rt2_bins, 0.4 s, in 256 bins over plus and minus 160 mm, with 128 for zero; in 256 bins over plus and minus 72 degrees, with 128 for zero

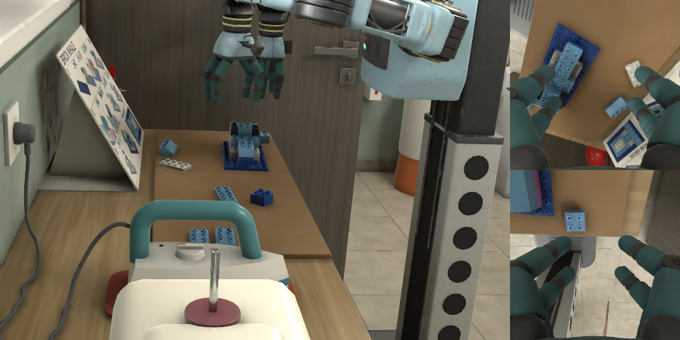R 321 -186 133, 0 -2 -100, 5 -100 2, 44, tips 18 -30 131, 19 30 131, -19 30 131, -19 -30 131. L 431 65 173, 1 -1 -100, 89 46 0, 76, tips 19 46 131, 19 -46 131, -19 -46 131, -19 45 131. Base. Camera 583 1559 506, -13 -94 -31, -99 12 6

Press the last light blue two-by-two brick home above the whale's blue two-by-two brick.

0 124 142 86 128 128 128 155 128 128 128 128 128 128 128 128 128 128 128 128 150 210 111 128 128 157 82 128 128 128 128 128 128 128 128 128 128 128 128 128 128 128
